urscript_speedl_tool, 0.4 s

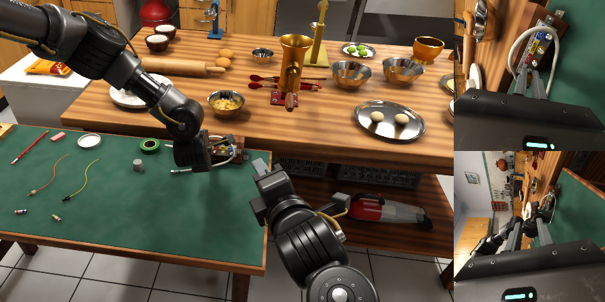R 73 426 434, -20 25 95, 38 91 -16, 30. L -48 631 733, 11 65 76, 12 74 -66, 11. Camera 683, 1 65 76, 100 -2 0

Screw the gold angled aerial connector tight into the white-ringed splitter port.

speedl(in_tool([0.000, 0.000, 0.000, 0.00, 0.00, 0.00]), a=5) # right
rq_move(185) # right
speedl(in_tool([-0.001, 0.000, 0.000, 0.01, 0.01, 0.45]), a=5) # left
rq_move(255) # left
